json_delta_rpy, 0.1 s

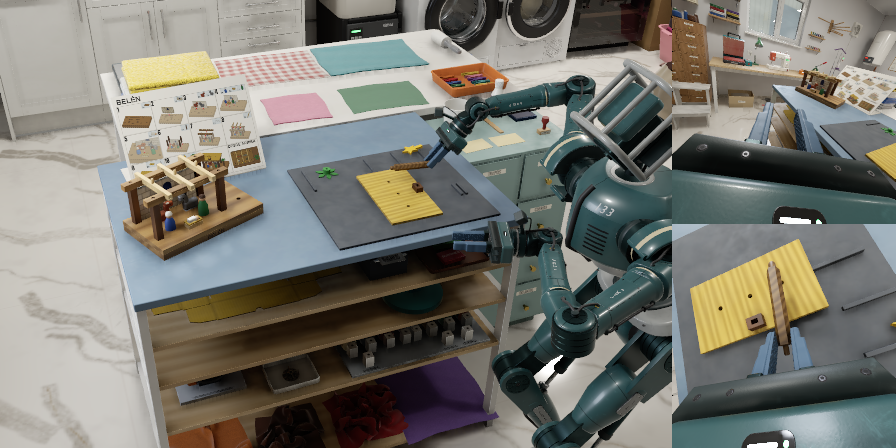R 338 -543 82, 64 1 -77, 1 -100 0, 20. L 455 13 186, 97 -26 1, -26 -97 -1, 30. Base. Camera 1051 1421 1225, -18 -82 -55, -98 21 0

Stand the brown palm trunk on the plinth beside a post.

{"right": {"position": {"x": -0.2, "y": -0.1, "z": 13.2}, "grip": 0.00}}
